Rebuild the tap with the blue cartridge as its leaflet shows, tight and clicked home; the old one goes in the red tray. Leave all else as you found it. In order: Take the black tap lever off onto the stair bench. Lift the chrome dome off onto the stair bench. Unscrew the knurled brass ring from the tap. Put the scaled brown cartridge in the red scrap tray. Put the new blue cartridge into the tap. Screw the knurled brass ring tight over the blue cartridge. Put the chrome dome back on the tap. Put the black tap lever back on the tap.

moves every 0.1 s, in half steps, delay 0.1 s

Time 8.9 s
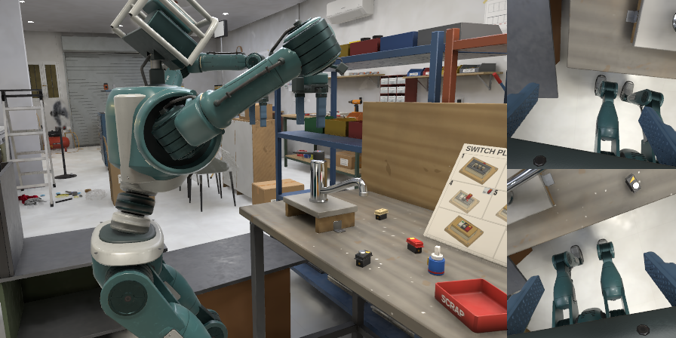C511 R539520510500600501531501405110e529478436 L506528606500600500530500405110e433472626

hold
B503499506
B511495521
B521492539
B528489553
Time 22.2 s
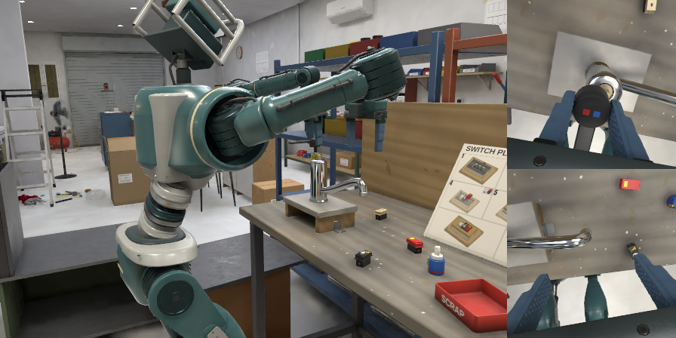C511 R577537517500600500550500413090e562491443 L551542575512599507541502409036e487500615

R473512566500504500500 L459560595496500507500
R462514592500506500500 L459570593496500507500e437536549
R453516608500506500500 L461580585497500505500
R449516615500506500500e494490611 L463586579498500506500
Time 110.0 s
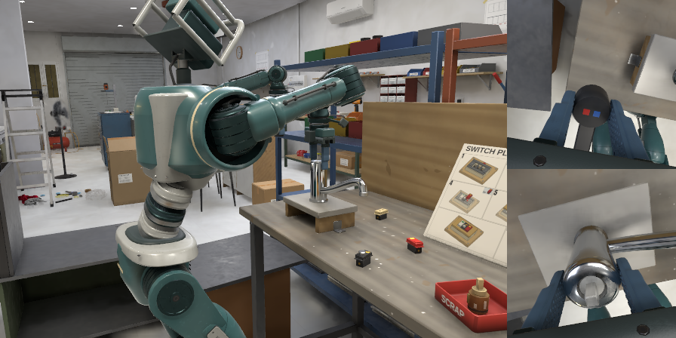C511 R555559570500600500541500409054e558495495 L526538621500600500541500409036e454504634

hold
R500494500
R500482500
R500466500
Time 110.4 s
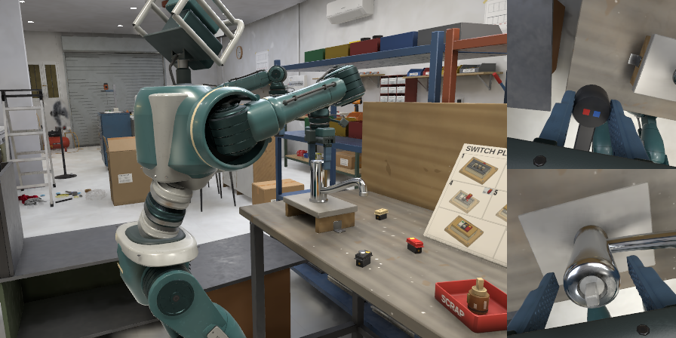C511 R555559570499600500541500409076e557495496 L526538621500600500541500409036e454504634

R501456498500500500534 L501500498
R504448491e493468488 L508502484
R508448477 L520504465
R520456444 L536504438
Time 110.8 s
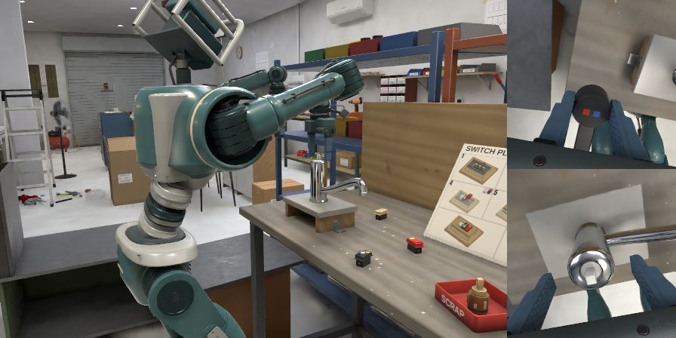C511 R555550570499600500541500409086e556491494 L526538620500600500541500409036e455504634

R533466409 L550504413
R541474386 L561502396e575486465
R543482380 L562502390e581484457
R544488378 L562502390e583488449
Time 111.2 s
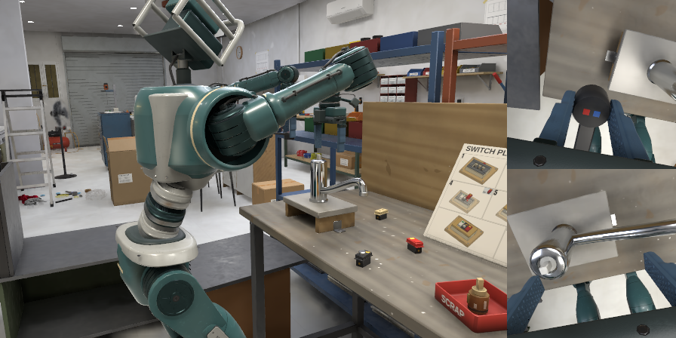C511 R561542553500600500541501409110e561486477 L536539603500600500541500409036e467502629

R545490376 L562506390e583492442
R543490380 L561510396e579494437
R538490391 L554518406e568500439
R527490418 L539524432e548506455
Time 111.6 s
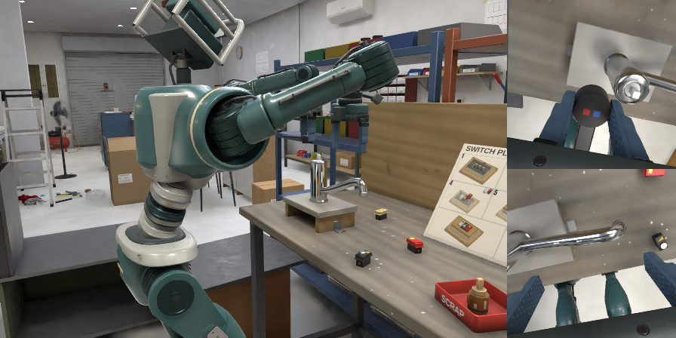C511 R571539527500600501541501409110e562487452 L549540580500600500541500409036e485500617

R519492445 L525528459
R510496473 L511526483
R503500492 L503522495
L500512500
